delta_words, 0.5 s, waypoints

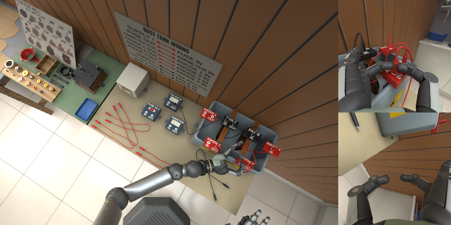R 386 1078 -221, 56 40 73, 29 -92 28, 22, tips 0 -21 129, 23 101 131, 0 19 131, -23 100 131. L 332 946 35, 99 2 16, 16 -2 -99, 4, tips 0 13 129, 23 -78 145, 0 -8 131, -23 -78 145. Base. Camera 1969, -1 96 27, 100 1 0

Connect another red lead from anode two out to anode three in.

R up 1 near 1 open 1t500500500i500502498m500500500r500503497 L away 1 tipaway 0 open 23t500509502i500475484m500488500r500475484 B500500500
